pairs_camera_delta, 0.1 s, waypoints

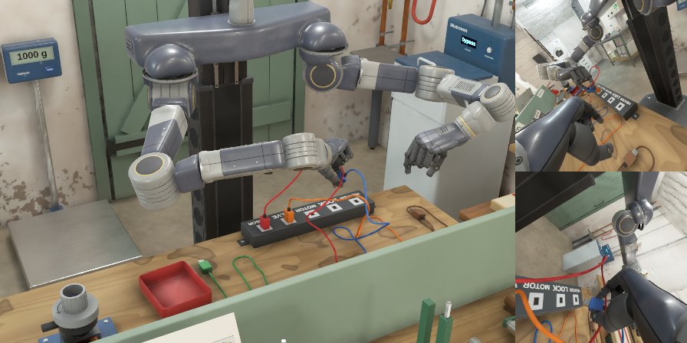R 189 10 1576, 50 62 60, 11 -74 67, 9, tips 16 28 125, 17 59 127, 7 45 63, -10 43 56, -22 42 51. L 384 -4 1613, -23 83 51, 96 12 24, 25, tips 15 -19 124, 15 -74 126, 6 -44 74, -10 -40 66, -21 -39 59. Base. Camera 900, 0 -88 -48

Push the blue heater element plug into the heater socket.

R: position x=+14 y=-7 z=+18 rotation rx=-2.5 ry=-1.4 rz=-8.9 grip=-9 thumb thumb_x=+1 thumb_y=+17 thumb_z=-5 index index_x=+2 index_y=-16 index_z=-6 middle middle_x=+0 middle_y=-1 middle_z=+1 ring ring_x=+0 ring_y=+0 ring_z=+0 little little_x=+1 little_y=+0 little_z=+0 | L: position x=+16 y=+3 z=+0 rotation rx=+4.9 ry=-2.7 rz=-3.9 grip=+1 thumb thumb_x=+0 thumb_y=+0 thumb_z=+0 index index_x=+0 index_y=+0 index_z=+0 middle middle_x=+0 middle_y=+0 middle_z=+0 ring ring_x=+0 ring_y=+0 ring_z=+0 little little_x=+0 little_y=+0 little_z=-1 | base forward=+0 left=+0 turn_left=+0.0
